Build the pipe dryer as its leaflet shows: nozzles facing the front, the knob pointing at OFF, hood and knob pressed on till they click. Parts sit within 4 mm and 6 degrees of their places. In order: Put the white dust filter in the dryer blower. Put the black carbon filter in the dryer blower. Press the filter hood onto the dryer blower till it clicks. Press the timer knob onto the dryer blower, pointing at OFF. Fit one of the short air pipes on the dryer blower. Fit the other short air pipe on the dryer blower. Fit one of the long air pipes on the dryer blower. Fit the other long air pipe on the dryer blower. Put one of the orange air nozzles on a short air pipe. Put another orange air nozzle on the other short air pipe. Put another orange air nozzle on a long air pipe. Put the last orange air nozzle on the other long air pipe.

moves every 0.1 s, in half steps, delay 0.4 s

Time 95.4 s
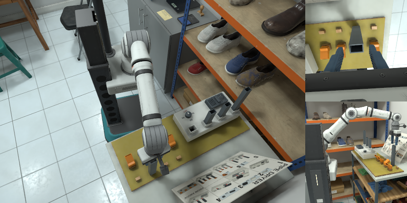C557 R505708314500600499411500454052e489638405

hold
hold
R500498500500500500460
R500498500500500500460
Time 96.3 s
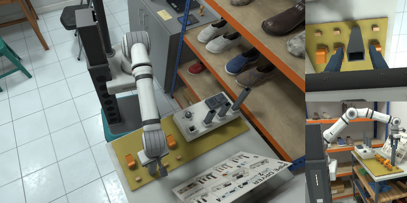C557 R505715315500600499411500454046e489639404

R500476500
R500452500
R504426504
R512414512
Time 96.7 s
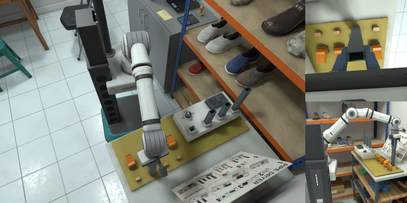C557 R505715315500600499411500454032e489639404

R535424535
R559444555
R573462569
R574474576
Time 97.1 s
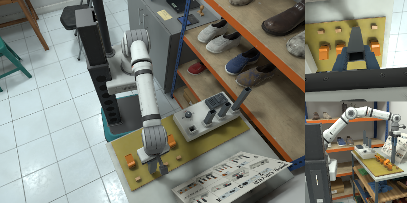C557 R506703315500600499411500454032e489636407

R576482576
R578484576
R578484576
R576484578
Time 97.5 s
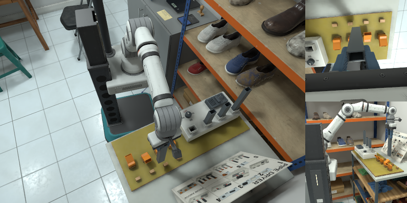C557 R518692328500600499411500454032e494627419

R576486578
R577490574
R569496565
R557502555
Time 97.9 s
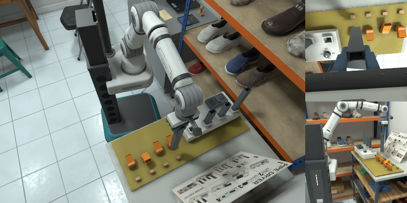C557 R535689344500600499411500454032e498621430

R539514539
R524520524
R510514510
R502504502498500500500
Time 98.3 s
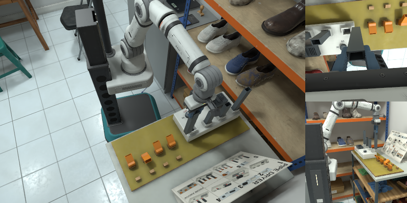C557 R549687358500600499411500454032e501619437

hold
hold
R502502498
R504506496
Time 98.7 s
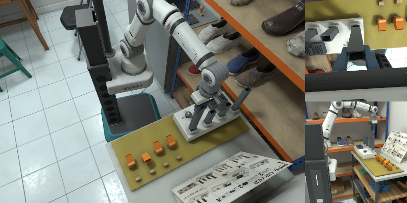C557 R555690364500600499411500454032e502618439

R504510496
R502510498
R500512500
R500514500
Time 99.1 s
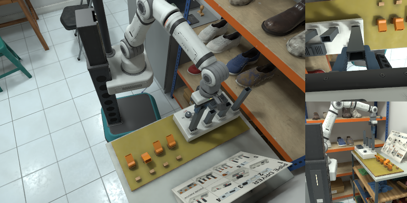C557 R556691364500600499411500454032e503618439

R500518500
R500522500
R500522500
R500520500
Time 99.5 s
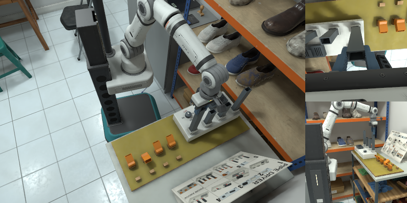C557 R556694363500600499411500454032e503619439

R500516498
R500510498
R500506500
hold
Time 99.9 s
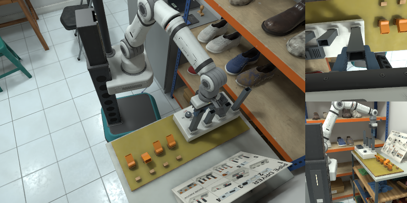C557 R556698364500600499411500454032e503619438

hold
hold
R500500500
hold
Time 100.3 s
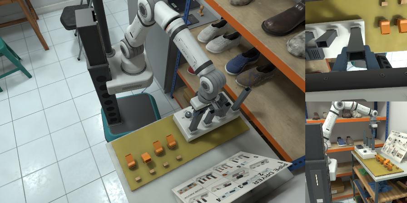C557 R556700364500600499411500454032e504619437

hold
hold
R500500500500500500512
hold
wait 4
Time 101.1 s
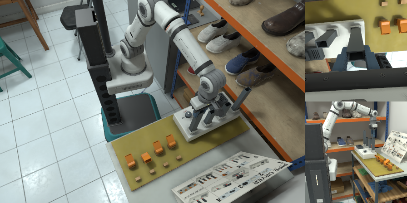C557 R556700364500600499411500454034e504619438

R500480498500500500511
R498458498
R484440492
R468442481
R445476467
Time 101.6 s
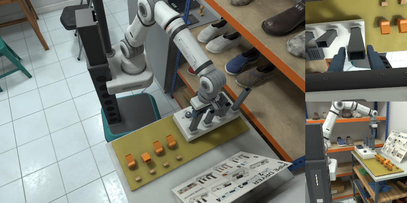C557 R556700364500600499411500454048e504619438

R427516459
R425548456
R431564461
R439574465
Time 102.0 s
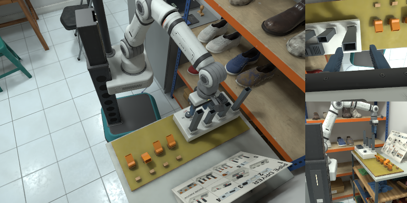C557 R549688360500600499411500454055e500618438

R441578467
R443580469
R447582469
R449582469
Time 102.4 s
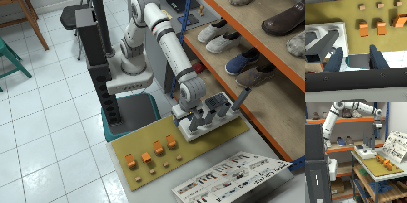C557 R535699352500600499411500454055e497619434

R449582473
R456574477
R466566481
R478552488
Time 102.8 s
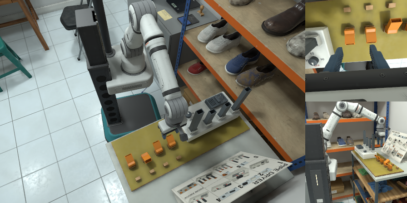C557 R523717344500600499411500454055e495622427

R488538494
R494518498
R498506500
R500500500
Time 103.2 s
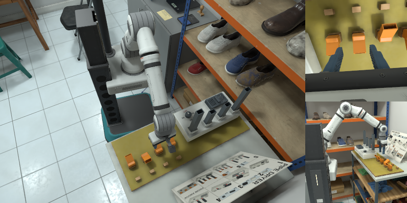C557 R514734339500600499411500454055e493628417

hold
R500502500
R500512502
R500526502
R500538500
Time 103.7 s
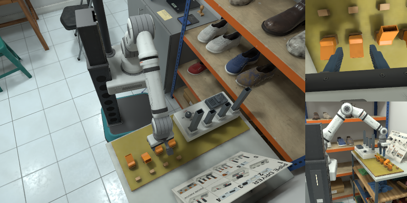C557 R514736339500600499411500454055e493629416

R500546500
R500546502
R500538502
R500528500
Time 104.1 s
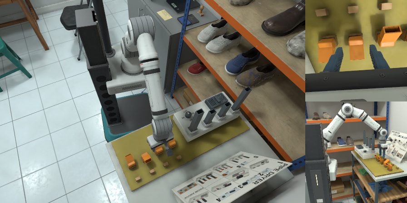C557 R514740339500600499411500454055e493630415

R500520500
R500510500
hold
hold
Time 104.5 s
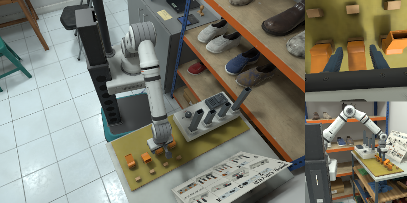C557 R513750339500600499411500454055e495634410

R500500500502500500460
R500500500502500500460
R500500500500500500460
R500500500500500500460
R500500500500500500463
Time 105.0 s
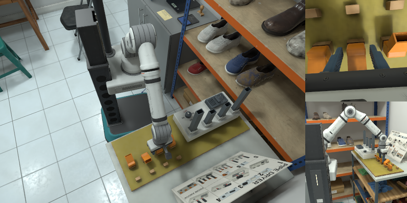C557 R513751339500600499411500454055e495635409

hold
R500496500
R500478500
R500454500
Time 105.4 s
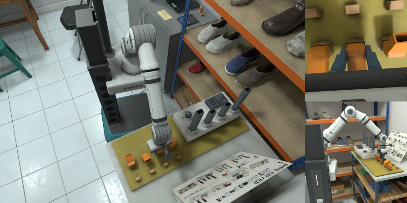C557 R513752339500600500411500454035e495635409

R498432508
R498420522
R505418542
R517422560
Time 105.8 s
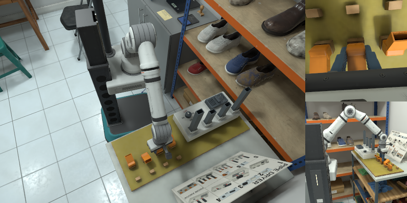C557 R513747339500600499411500454035e494633412

R531428567
R543434567
R553440565
R561444561
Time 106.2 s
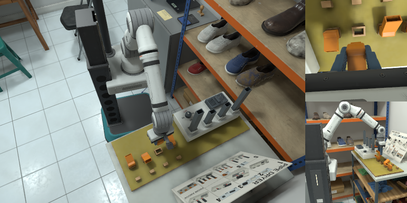C557 R515730348500600499411500454035e492623424

R569452559
R575456558
R579462554
R583466552
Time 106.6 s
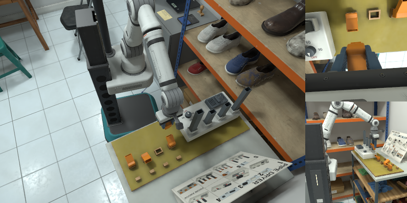C557 R526716362500600499411500454035e493616438

R587472548
R589478548
R591480542
R595480538500500498500
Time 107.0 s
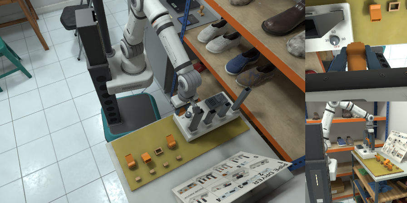C557 R540708373500600499411499454035e495614445

R597480534
R597480528
R598480518
R598484508
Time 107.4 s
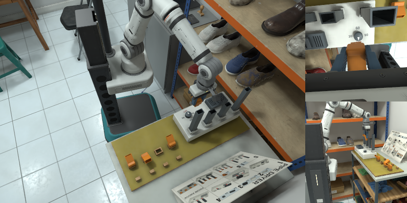C557 R562703384500600499411500454035e502615448

R588494494
R572502483
R548512481
R526518485
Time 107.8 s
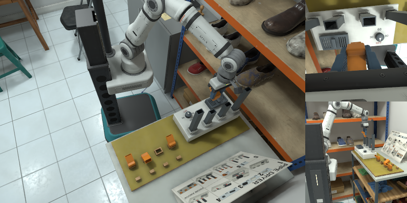C557 R584698388500600499411500454035e514620446

R510512490
hold
hold
hold
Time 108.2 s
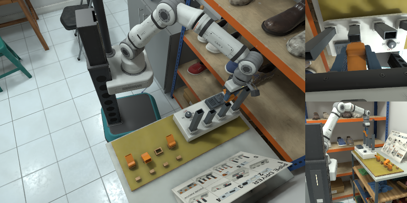C557 R595701385500600500411500454035e523626441

R500504498
R502508498
R502510498
R502510498
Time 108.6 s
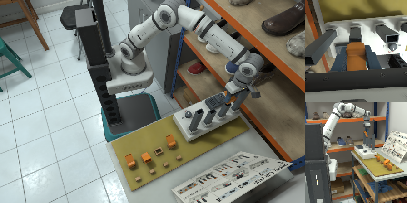C557 R596701384501600499411500454035e523627440

R500510500
R500512500
R500512500
R500514500
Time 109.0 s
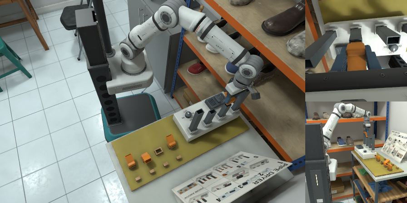C557 R596703384501600499411500454035e524627440

R498514500
R500512500500502500500
R500510500
R500508500
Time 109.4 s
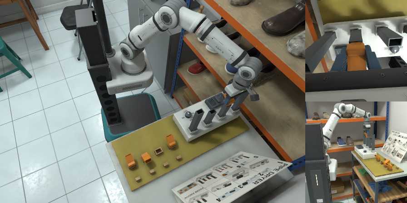C557 R596706384501600499411500454035e524628439

R500504500
hold
hold
R500502500500500500512
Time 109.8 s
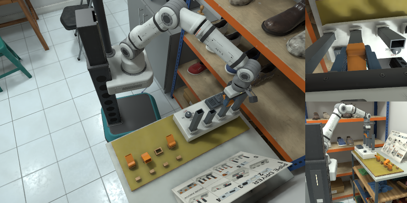C557 R596708384501600499411500455035e525628439

hold
hold
R500500500
hold
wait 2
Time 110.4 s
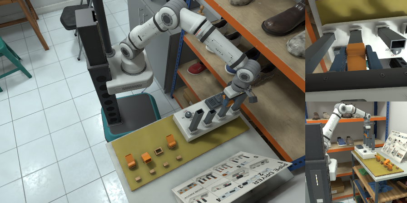C557 R596709384501600499411500455047e525628439

hold
R500478500500500500507
R498452500
R494428498
R484420492
R452436479
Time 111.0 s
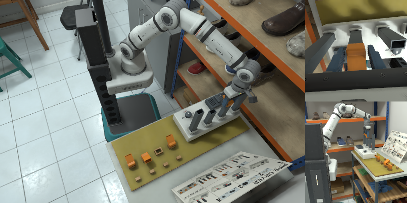C557 R596709384501600499411500455047e525628439

R421462468
R401480464
R399490466
R399496470
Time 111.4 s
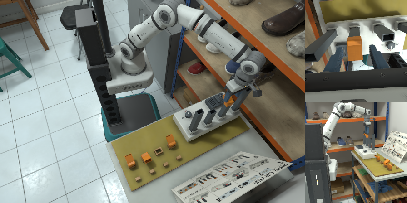C557 R593693382501600499411500454054e520625441

R399500472
R397504470500498500500
R399510468
R405524466500500502500
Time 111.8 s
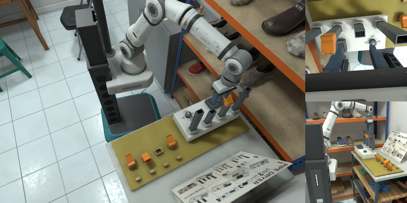C557 R575689376501600499411501455054e510620442

R411540464
R421556462
R433568461
R451582461
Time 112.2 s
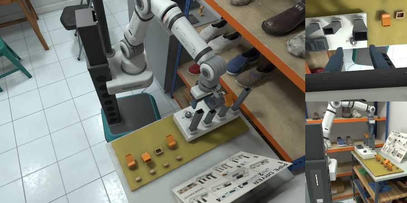C557 R550691368502600500411501454054e497615443

R465590461
R477594460
R487594458
R497586462
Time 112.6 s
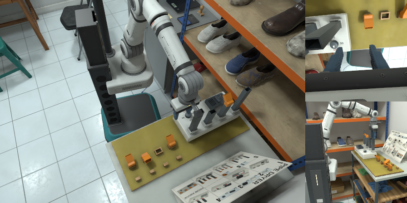C557 R535702361501600500411501454054e495616440

R503572472
R504554482
R502540490
R500522496
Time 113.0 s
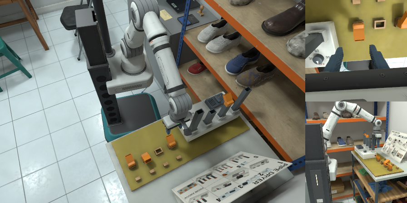C557 R530722352500600500411500454054e497622428

R500506500
hold
hold
R500512502
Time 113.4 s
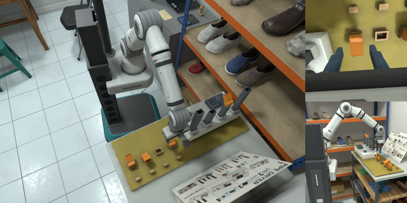C557 R530735347500600500411500454054e500628420

R500526504
R500540504500498500500
R500548502
R500548500
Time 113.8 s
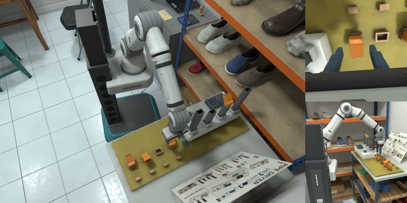C557 R530736347500600499411500454054e500628420

R500540500
R500528500
R500518500
R500510500
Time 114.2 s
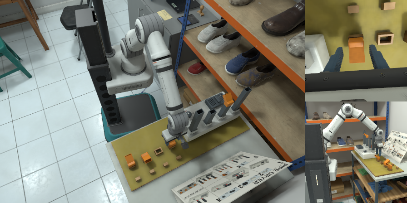C557 R530744348500600500412500453054e501631417

hold
R500500500
hold
R500500500500500500460
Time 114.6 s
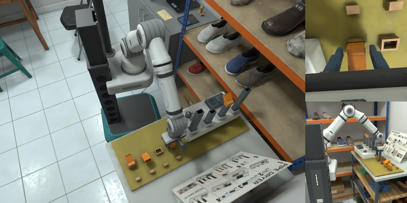C557 R530751348500600500412500453054e503633414

R500498500500500500460
R500498500500500500460
R500500500500500500460
R500500500500500500460
hold
R500498500
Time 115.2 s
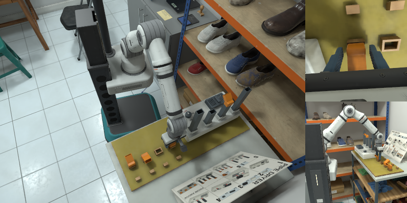C557 R530751348500600499412500453045e503634414

R500478500
R500454500
R498428506
R496412512
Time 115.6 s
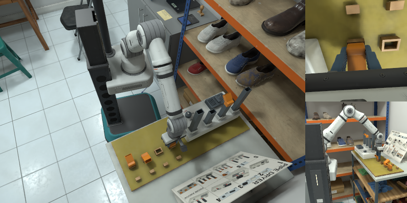C557 R530751348500600500412500453035e503634414

R495404526
R495404542
R503410554
R515416562
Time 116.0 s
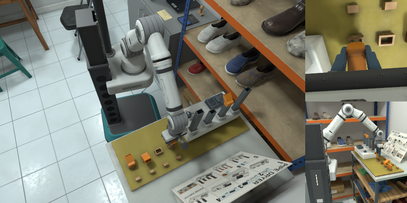C557 R530742348500600499412500453035e501630418

R533428567
R547440569
R563450565
R577458560
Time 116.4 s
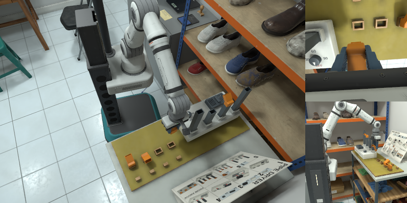C557 R530719358501600499412500453035e495618436

R587466550
R595470538
R600474520
R600476504
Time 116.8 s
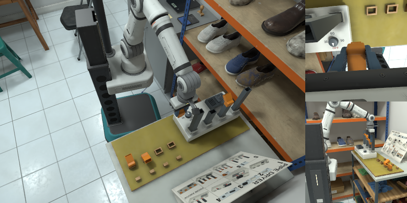C557 R539708371500600499412500453035e495614445

R588486484
R571496471
R545508471
R524516478
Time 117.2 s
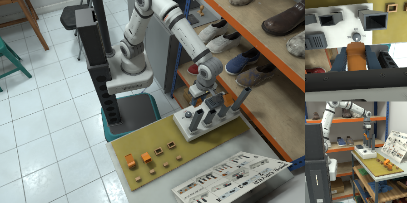C557 R562700380500600499412500453035e504616446

R510512488
hold
hold
R498498500
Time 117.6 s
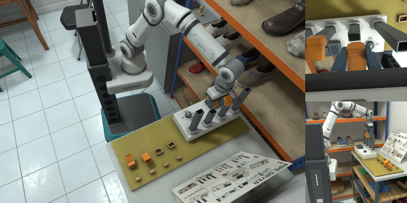C557 R575700375500600500412500453035e512622439

hold
R500506500
R500514498
R500516498498500500500
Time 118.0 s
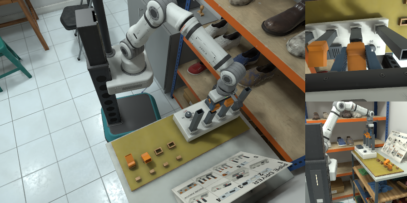C557 R576701374500600500412500453035e513622439

R500514500
R500512502
R500512500
R500514500
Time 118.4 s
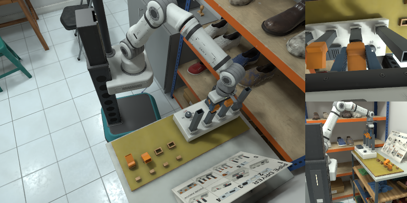C557 R576703373500600499412500453035e513623438

R500512500
R500512500
R500510500
hold
